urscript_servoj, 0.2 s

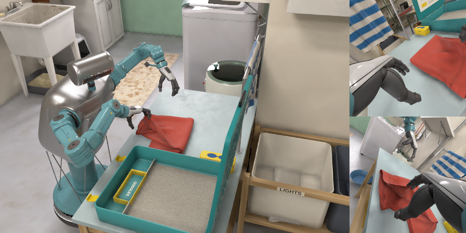R joints 126 46 -81 139 76 -55 50, 445 -22 893, 9 23 -97, 55 80 24, 78, tips 15 4 125, 21 95 125, 4 100 124. L joints 147 77 -95 127 100 -72 45, 498 250 923, -8 -24 -97, -97 22 3, 70, tips 15 -4 124, 21 -89 125, 4 -89 125. Torso joints 71. Base. Camera 1093 -1264 1893, -28 77 -57, 95 32 -4
servoj([2.1983, 0.7948, -1.4075, 2.4279, 1.3350, -0.9672, 0.8659]) # right
rq_move(47) # right
set_thumb([0.015, 0.004, 0.125]) # right
set_index([0.021, 0.095, 0.125]) # right
set_middle([0.004, 0.100, 0.124]) # right
servoj([2.5644, 1.3432, -1.6604, 2.2121, 1.7508, -1.2622, 0.7936]) # left
rq_move(69) # left
set_thumb([0.015, -0.004, 0.124]) # left
set_index([0.021, -0.089, 0.125]) # left
set_middle([0.004, -0.089, 0.125]) # left
set_torso([0.071])
set_base([0.000, 0.000, 0.0000])

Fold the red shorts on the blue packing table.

servoj([2.2336, 0.7307, -1.4114, 2.3590, 1.3374, -1.0567, 0.9861]) # right
rq_move(63) # right
set_index([0.021, 0.087, 0.126]) # right
set_middle([0.004, 0.093, 0.125]) # right
servoj([2.5614, 1.2812, -1.6857, 2.2460, 1.6842, -1.2031, 0.8552]) # left
rq_move(70) # left
set_index([0.021, -0.090, 0.125]) # left
set_middle([0.004, -0.090, 0.125]) # left
